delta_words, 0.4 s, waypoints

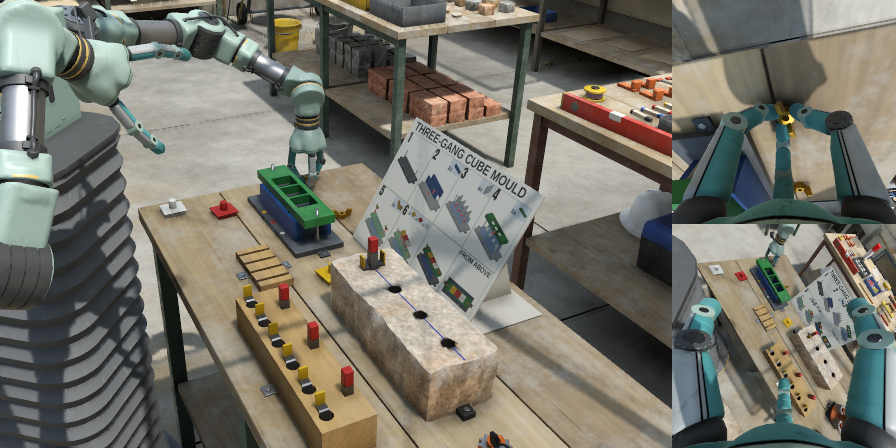R -279 364 1042, 38 58 72, 89 -2 -45, 142, tips 0 -82 147, 71 41 147, -71 41 147. L -68 814 1690, 0 100 0, 68 0 73, 13, tips 0 16 147, 11 -6 146, -13 -9 147. Base. Camera 831, 0 49 87, 100 0 0

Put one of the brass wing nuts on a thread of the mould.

R right 0 tipaway 0 L up 18 near 1 close 13t500483491i483509489m519514488 B500500500
